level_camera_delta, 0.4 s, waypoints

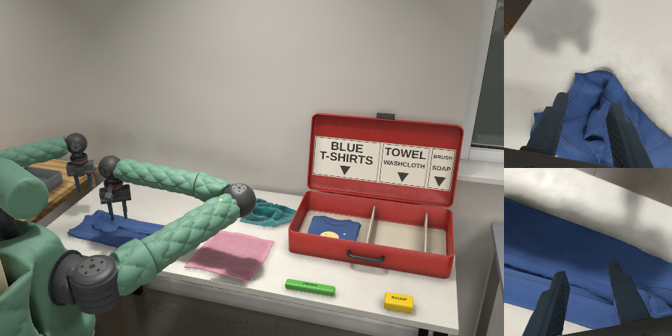R -538 1004 1636, 0 100 -1, -97 0 -25, 38. L -743 1009 1880, 0 100 0, 98 0 20, 38. Base. Camera 1146, -1 44 90, 100 3 0

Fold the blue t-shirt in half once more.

R356533558501541500500 L524540495500537500500 B500500500
